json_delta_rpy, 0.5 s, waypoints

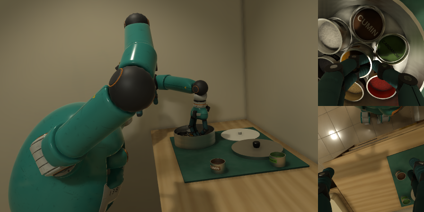R 299 -54 312, 0 0 -100, 0 100 0, 126, tips 0 -75 146, 12 74 147, -12 74 147. L 401 414 50, -11 8 -99, 84 -53 -13, 0, tips 0 8 145, 12 -9 146, -12 -9 146. Base. Camera 531 -819 476, -24 95 -21, 97 22 -10

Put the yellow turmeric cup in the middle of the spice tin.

{"right": {"position": {"x": 0.1, "y": 0.1, "z": 0.0}}, "left": {"position": {"x": -0.1, "y": -0.1, "z": 8.3}, "rotation": {"roll": -0.1, "pitch": -0.1, "yaw": -0.3}, "grip": 0.09, "thumb": {"thumb_x": 0.0, "thumb_y": 6.4, "thumb_z": 0.0}, "index": {"index_x": 0.0, "index_y": -6.7, "index_z": 0.1}, "middle": {"middle_x": 0.0, "middle_y": -6.7, "middle_z": -0.1}}, "base": {"forward": 0.0, "left": -0.1, "turn_left": 0.0}}
